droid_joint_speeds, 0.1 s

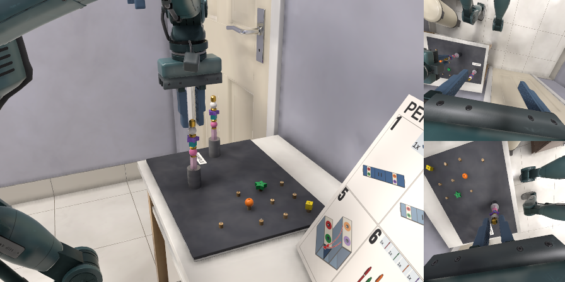R joints 114 21 -116 99 -70 72 159, 439 -63 925, -1 -1 -100, -100 -1 1, 20. L joints 134 40 -103 104 -54 98 -118, 384 161 1130, 0 0 -100, 0 100 0, 110. Torso joints 338. Base. Camera 261 -740 1210, 28 86 -43, 95 -32 -3

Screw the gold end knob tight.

[-0.16, 0.06, 0.19, 0.02, -0.18, 0.14, -1.79, 0.76, 0.00, 0.00, 0.00, 0.00, 0.00, 0.00, 0.00, 0.00, 0.000, 0.000, 0.000, 0.00]
